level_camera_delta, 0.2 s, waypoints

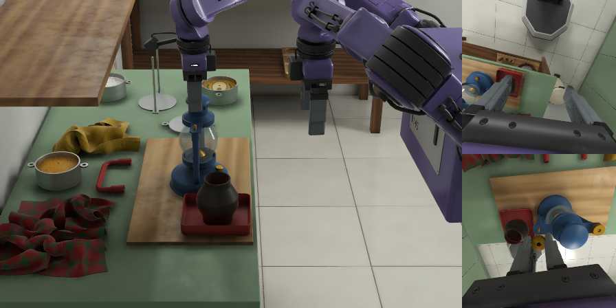R -81 716 1505, 0 100 0, -10 0 99, 23. L 149 640 1287, 0 100 0, 6 0 -100, 94. Base. Camera 972, 0 49 87, 100 0 0

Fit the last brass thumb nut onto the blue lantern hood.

R498513500500500500477 L500500500 B500500500
